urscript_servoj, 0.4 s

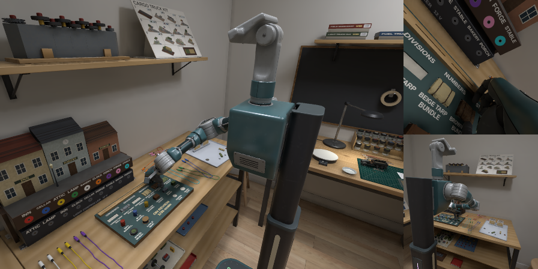R joints 61 11 -96 92 23 -92 83, 507 63 25, -1 -26 -97, 100 -2 0, 21, tips 17 22 107, 17 72 108, 6 43 72, -10 40 64, -21 39 58. Torso joints 745. Base. Camera -118 651 680, 48 -78 -40, -85 -53 2
servoj([1.0663, 0.1878, -1.6718, 1.5982, 0.3977, -1.6073, 1.4562])
rq_move(199)
set_thumb([0.017, 0.022, 0.107])
set_index([0.017, 0.072, 0.108])
set_middle([0.006, 0.043, 0.072])
set_ring([-0.010, 0.040, 0.064])
set_little([-0.021, 0.039, 0.058])
set_torso([0.745])
set_base([0.000, 0.000, 0.0000])

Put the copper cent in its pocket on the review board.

servoj([1.0863, 0.3780, -1.6396, 1.8097, 0.4123, -1.6202, 1.4435])
rq_move(208)
set_thumb([0.017, 0.025, 0.106])
set_index([0.017, 0.069, 0.107])
set_middle([0.006, 0.043, 0.073])
set_ring([-0.010, 0.040, 0.066])
set_little([-0.021, 0.039, 0.059])
set_base([0.000, 0.000, -0.0001])
